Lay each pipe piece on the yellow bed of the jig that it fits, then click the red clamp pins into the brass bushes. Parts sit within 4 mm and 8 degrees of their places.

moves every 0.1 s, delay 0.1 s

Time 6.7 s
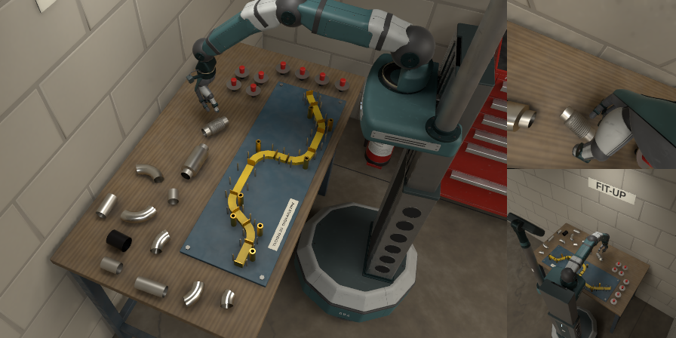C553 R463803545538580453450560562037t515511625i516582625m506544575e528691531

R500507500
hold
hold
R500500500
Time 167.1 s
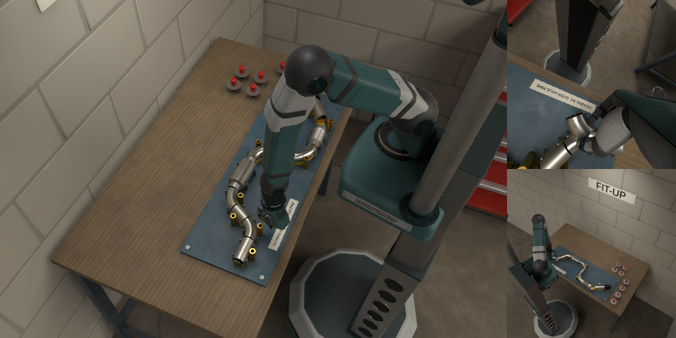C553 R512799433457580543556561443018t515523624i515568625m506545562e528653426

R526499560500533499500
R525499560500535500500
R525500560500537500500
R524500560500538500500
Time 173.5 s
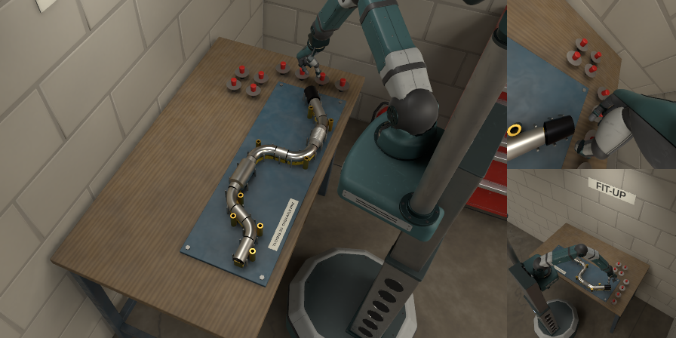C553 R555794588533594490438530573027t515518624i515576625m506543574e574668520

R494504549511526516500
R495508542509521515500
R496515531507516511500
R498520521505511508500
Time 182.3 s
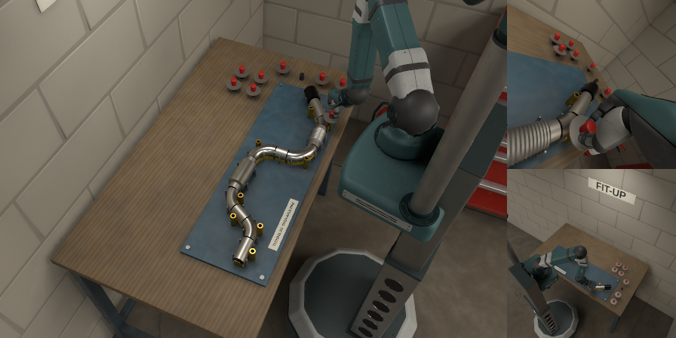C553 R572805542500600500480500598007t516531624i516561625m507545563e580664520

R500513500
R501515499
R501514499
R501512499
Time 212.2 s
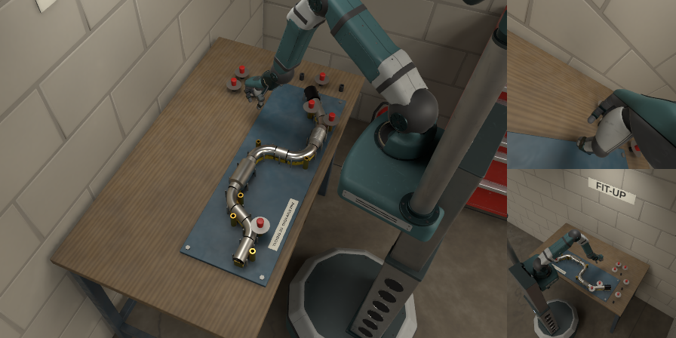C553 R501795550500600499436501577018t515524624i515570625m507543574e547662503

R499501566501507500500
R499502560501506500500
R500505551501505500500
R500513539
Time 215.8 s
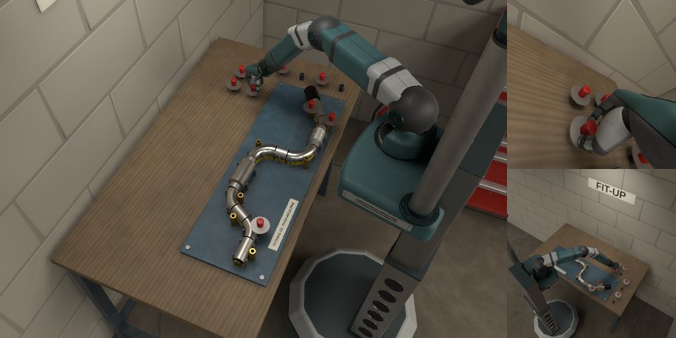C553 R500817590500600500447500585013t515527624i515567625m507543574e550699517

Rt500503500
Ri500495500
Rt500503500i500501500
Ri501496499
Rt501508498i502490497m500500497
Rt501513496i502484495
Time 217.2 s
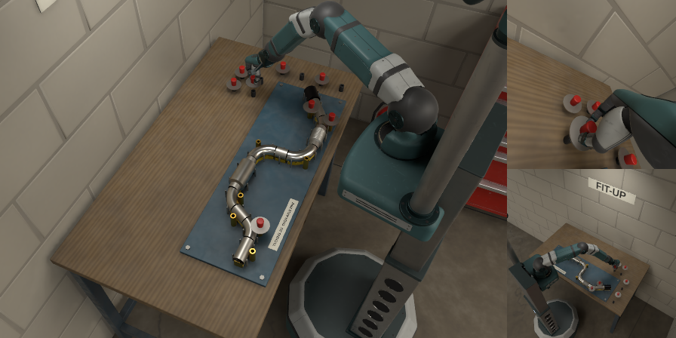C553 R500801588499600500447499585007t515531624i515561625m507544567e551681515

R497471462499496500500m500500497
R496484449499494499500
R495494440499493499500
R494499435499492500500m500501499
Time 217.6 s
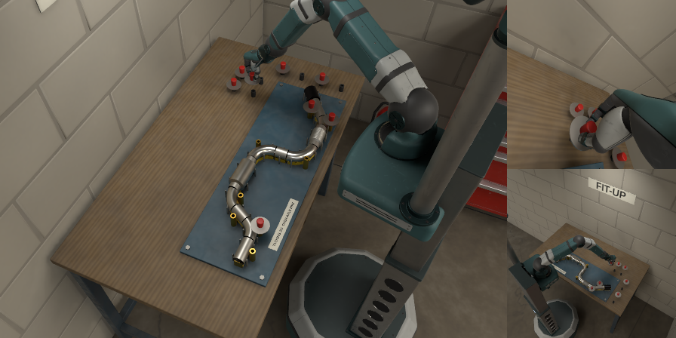C553 R499791571500600500441500581007t515531624i515561625m507544564e549666507

R494500433500491500500
R494500432500490500500
R493500432499490500500
R493500431499490500500
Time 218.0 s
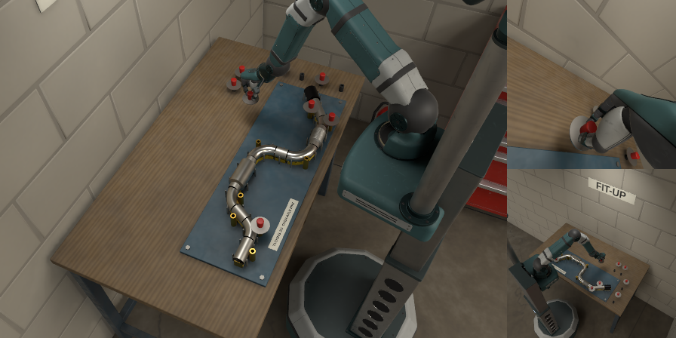C553 R498790548499600501433499574008t515531624i515561625m507545563e546659500

R493500431499489500500
R493500431499488499500
R493501432499487499500
R493500431500486500500
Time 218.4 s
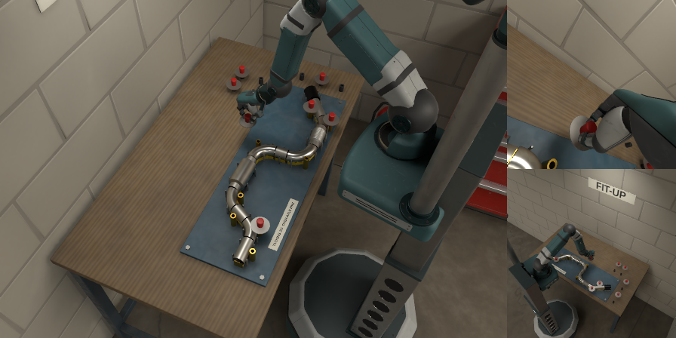C553 R495790517500600500420500561008t515531624i515561625m507545563e539653486

R493501431500485500500
R493500430499485500500
R493500432499485500500
R493500433499484500500
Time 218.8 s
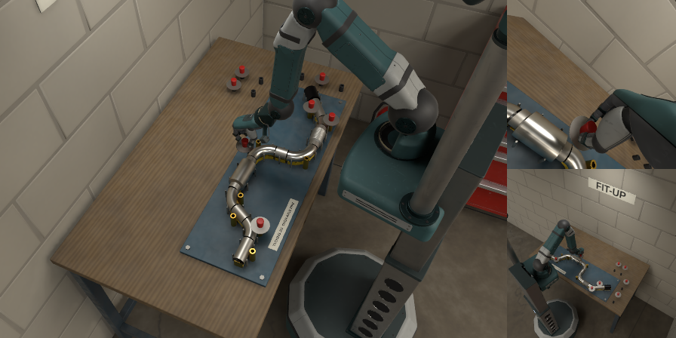C553 R493791493500600500411500545008t515531624i515561625m507545563e534651476

R494501439500485500500
R494500446499487500500
R495500457499489500500
R496500468499492500500
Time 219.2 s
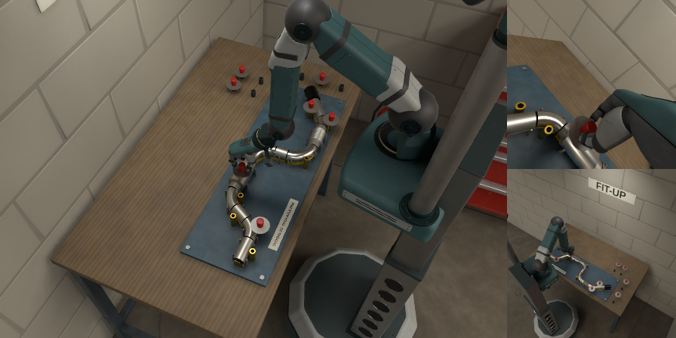C553 R491790466500600500403500524008t515531624i515561625m507545563e529650460

R498500479500495500500
R499500488
R499500495500499500500
hold
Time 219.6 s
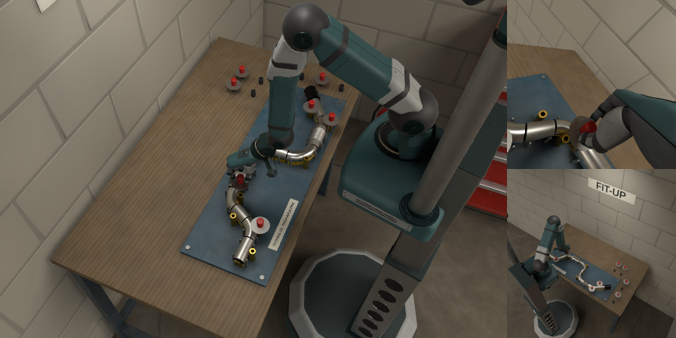C553 R491791459500600500401500517008t515531624i515561625m507545563e528650456

hold
hold
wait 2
R500502500
R500506500
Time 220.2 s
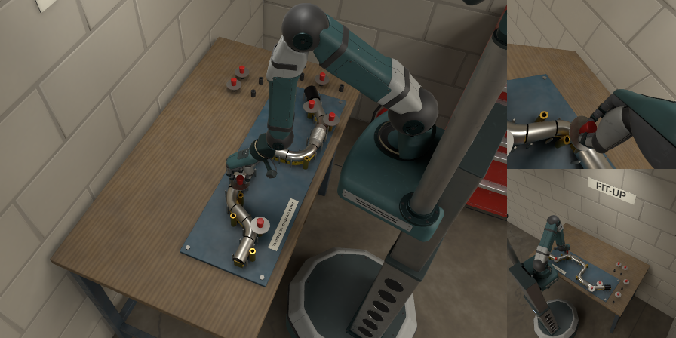C553 R490791459500600500401500517008t515531624i515561625m507545563e528651456

R499512500
R498517501499501500500
R499520501
R500521501500500500500
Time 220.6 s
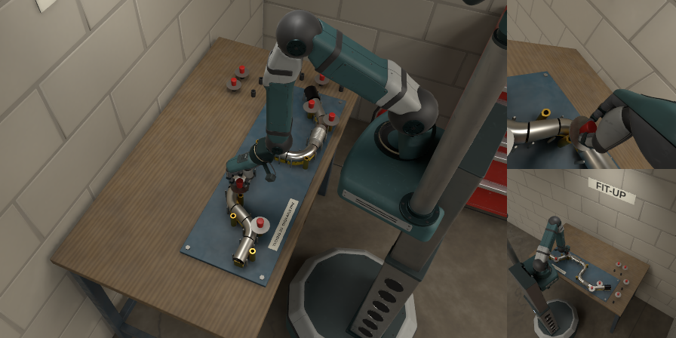C553 R490796459500600499402500518008t515531624i515561625m507545563e525655457

R501518500
R500515500
R500509500
R500504500
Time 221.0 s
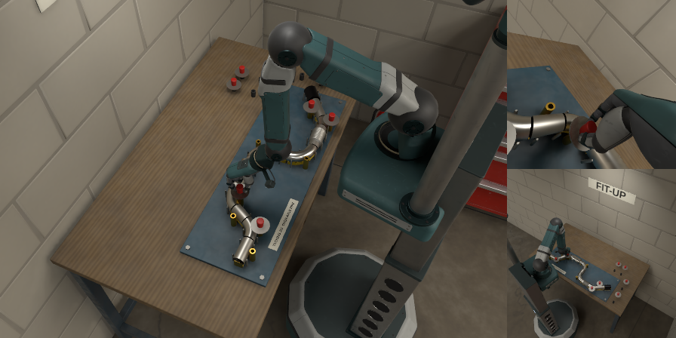C553 R490804459501600499402501517008t515531624i515561625m507545563e520663458

hold
R499502500
hold
hold
R499502501
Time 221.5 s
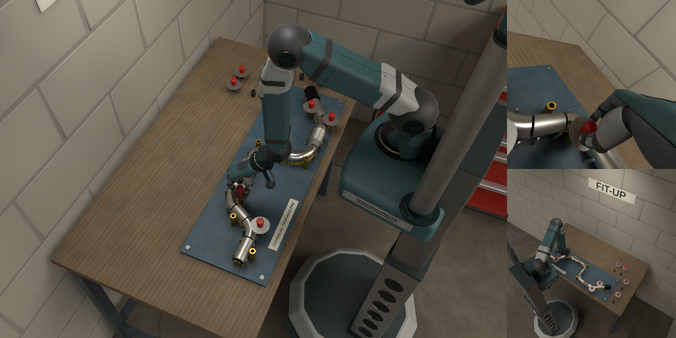C553 R490804459500600499402501517008t515531624i515561625m507545563e520663458

R500504501
R500509500
R499513500
R499514500
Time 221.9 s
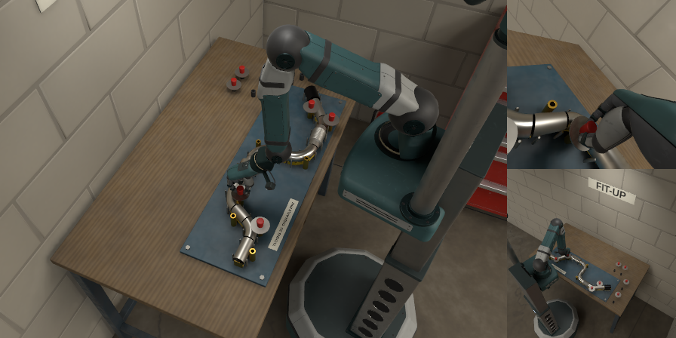C553 R490806459500600499402500517008t516530624i516561625m507545563e519665458

R500515501
R499515501
R500511501
hold
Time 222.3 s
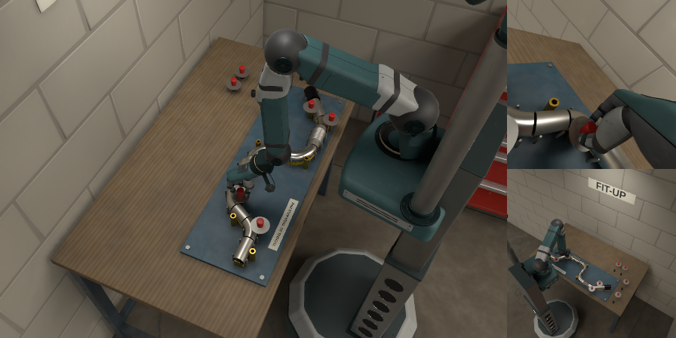C553 R490808459500600499402500518008t515529624i516560625m507545563e518667458

hold
R500508501
R500504500
R500501501
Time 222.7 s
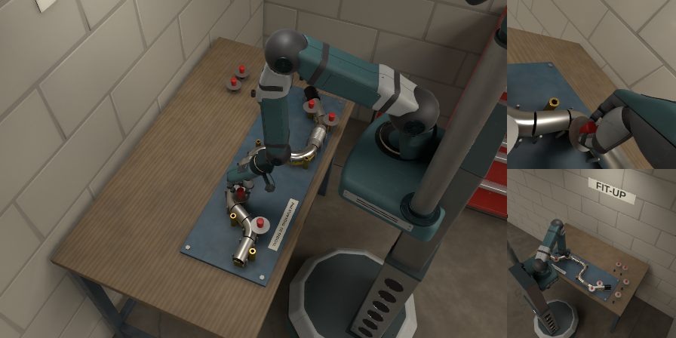C553 R490808459500600499402501518008t515530624i516560625m507545563e519667458

R500498501
R500497500
hold
hold
R499499501t500508498i501492498
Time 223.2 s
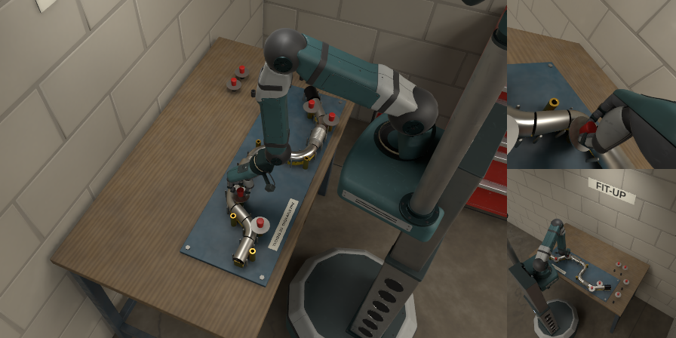C553 R490808459501600499402501517008t515530624i516561625m507545563e519667458

Rt500499500i500499500
Rt500498500i500502500
R500500500t500496500i500504500
Ri500504500
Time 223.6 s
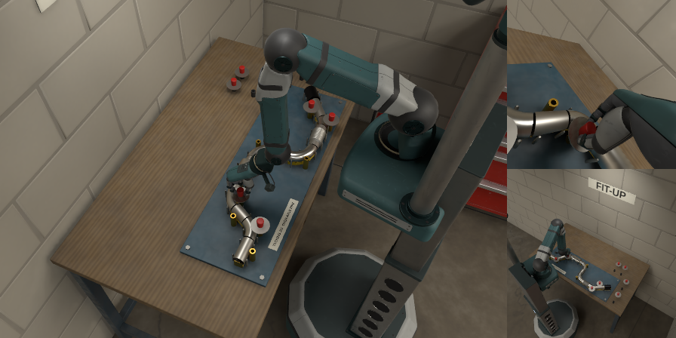C553 R490807459500600499402500517012t515526625i516562625m507545563e519667458

hold
Ri500503500m500500502
Rt500501500m500499506
hold
Rm499500506
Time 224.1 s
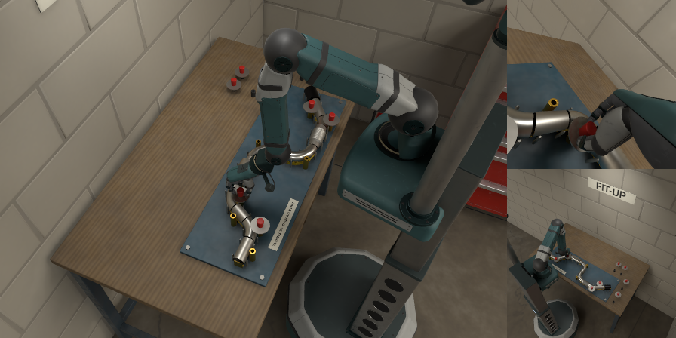C553 R490808459500600499402500517015t515525625i515567625m507544567e519667458

Rm499500502
R501500500m500500502
Rm500500502
hold
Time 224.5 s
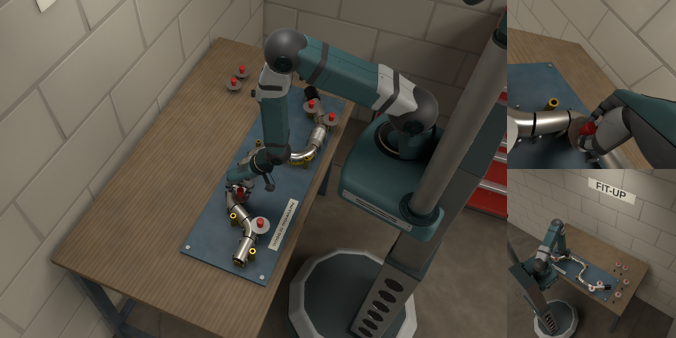C553 R490808459500600499402500517015t515526625i516567625m506544570e519667458

Rm500500502
Rm500500502
Rm500500502
R500499500m500500502
R500496500
R500491500
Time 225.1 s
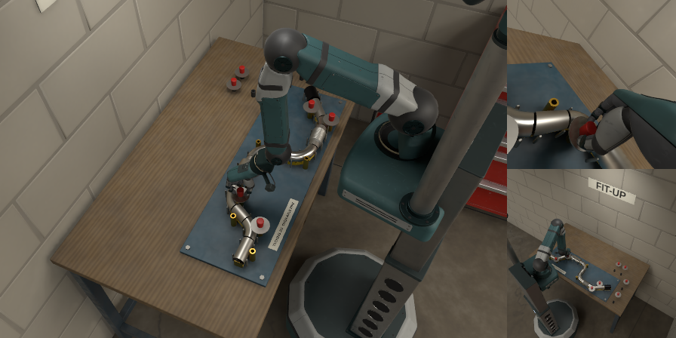C553 R490807459500600499402500517015t515526625i516567625m506544574e519666458

R500487500
R500483500
R501481500
R500481500
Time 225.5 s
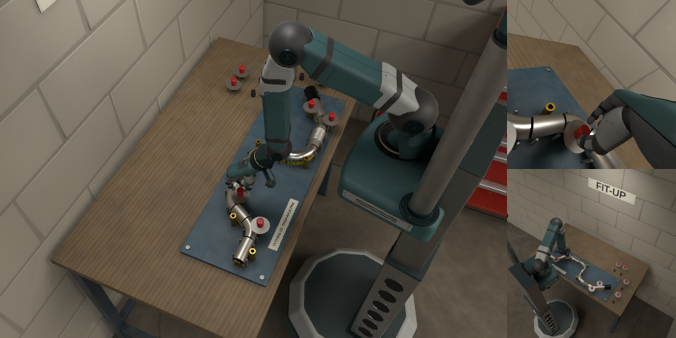C553 R490800459500600499402500517015t515526625i516567625m506544574e522660457

R500483500
R500487500
R500492500
R500496500
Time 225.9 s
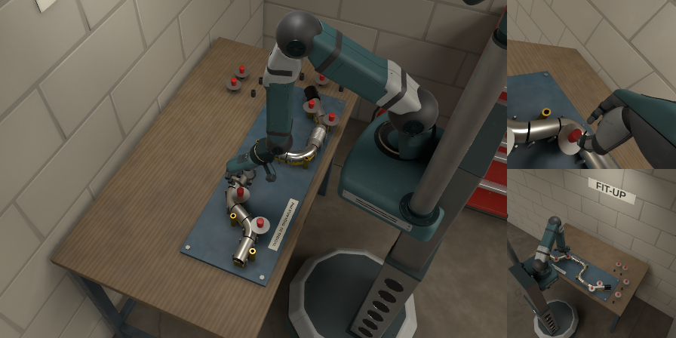C553 R490795459500600499402500517015t515526625i516567625m506544574e525655457

R500498500
hold
hold
hold
B505500500
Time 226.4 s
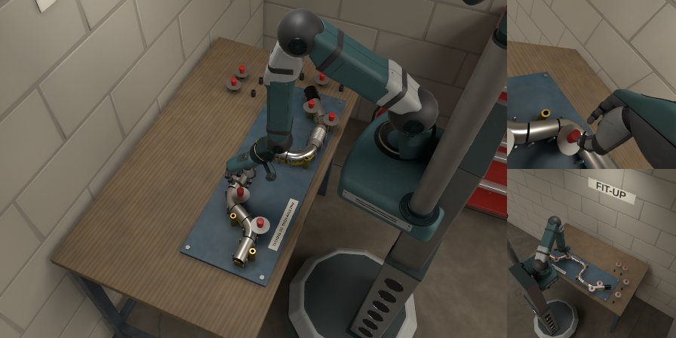C553 R490794459500600499402500517015t515526625i516567625m506544574e526654457

B517500501
B532500501
B542500503
B542500503
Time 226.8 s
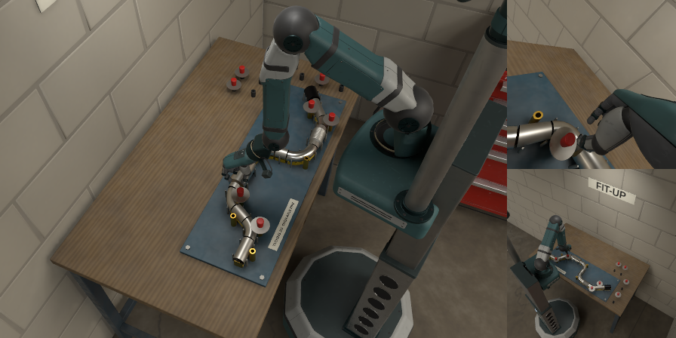C553 R486794463500600500402500518015t515526625i516567625m506544574e520654461

R500500500 B533500503
hold
hold
hold
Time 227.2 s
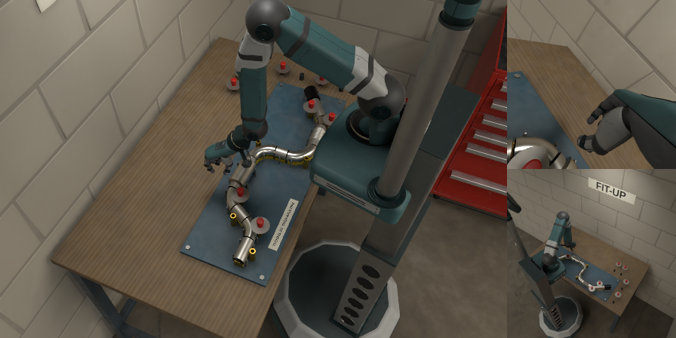C553 R473795470501600499401501517015t515526625i516567625m506544574e509654467

hold
hold
hold
hold
